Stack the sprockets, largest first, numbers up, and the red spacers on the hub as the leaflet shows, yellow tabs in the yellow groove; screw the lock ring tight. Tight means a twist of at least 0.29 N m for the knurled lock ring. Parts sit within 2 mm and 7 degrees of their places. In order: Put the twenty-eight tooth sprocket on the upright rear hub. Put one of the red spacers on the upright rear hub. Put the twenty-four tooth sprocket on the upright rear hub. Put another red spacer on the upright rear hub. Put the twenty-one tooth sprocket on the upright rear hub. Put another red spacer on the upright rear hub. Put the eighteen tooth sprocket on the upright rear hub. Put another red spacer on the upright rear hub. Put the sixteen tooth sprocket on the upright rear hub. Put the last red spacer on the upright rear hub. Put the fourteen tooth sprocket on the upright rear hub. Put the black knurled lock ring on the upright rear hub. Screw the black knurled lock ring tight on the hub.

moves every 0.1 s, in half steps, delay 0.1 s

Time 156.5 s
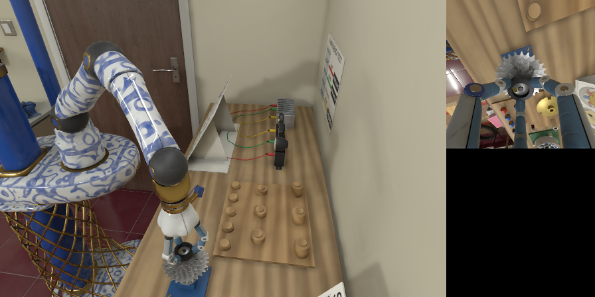C534 R470649364500600501526501403037t500474646i523513646m477513646e428551423

R499500498500606500500
R499500498500606500500
R499500498500606500500e525514523
R499500498500608500500
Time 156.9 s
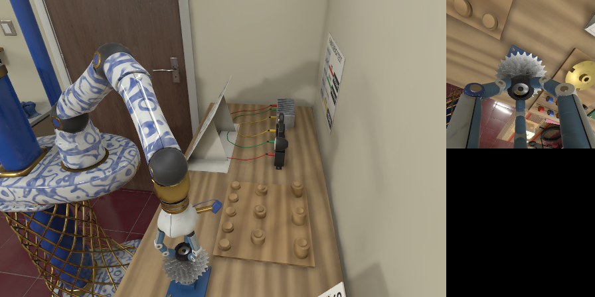C534 R470649364500600501450501414037t500474646i523513646m476513646e432553427

R499500498498608501500
R499500498500606500500
R499500498500606500500
R499500498501608502500
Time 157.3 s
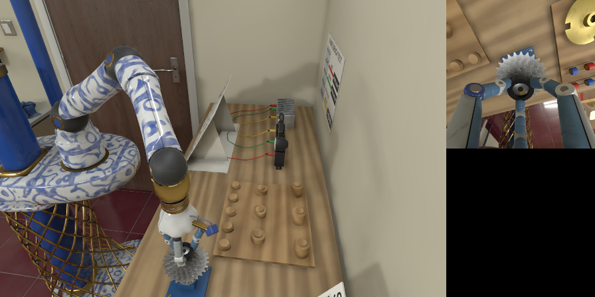C534 R470649363501600501406501467037t500474646i523513645m476513646e437557431

R500500500501606502500
R500500500500606500500
R500500500500602500500
R500500500500566500500
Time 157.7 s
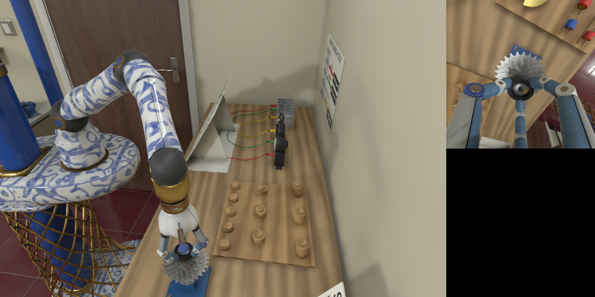C534 R470649363501600500413500549037t500474646i523514645m476513646e440560434

R500500500501526502500
hold
hold
Rt500519492i478487489m523486488
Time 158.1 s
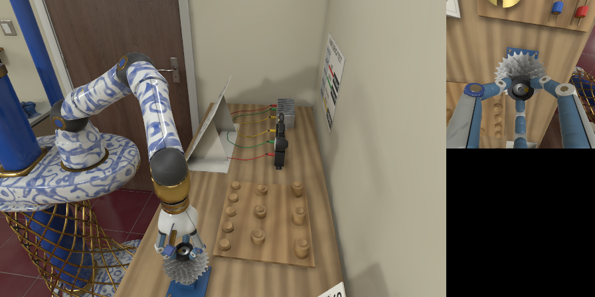C534 R470649363500600501415500553040t500472647i524514646m475514647e441561435

Rt500507498i491495497m509494497
Rt500499500i500500501m500500501
Rt500499500i501500500m499500500
Rt500499499i501501499m499501499
Rt500498499i501501499m499501499
Rt500495500i504502500m496502500
Rt500494500i505503500m496503500
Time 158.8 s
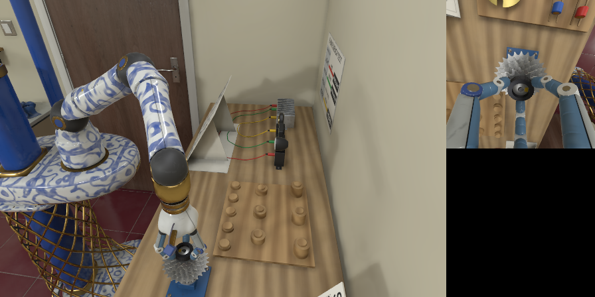C534 R470649363500600501415500553047t500468646i527516646m472515646e441561434

Ri504502501
Rt500498500m499501500
hold
R500502500
R500504500500494500500
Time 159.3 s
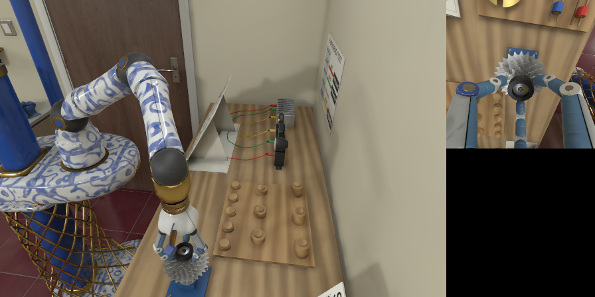C534 R470649363500600501415500553053t500465646i530518647m470517646e441561434

R500502500499458498500
R500500500499416498500
R497498499498394501500e486486490
R497500499498390501500
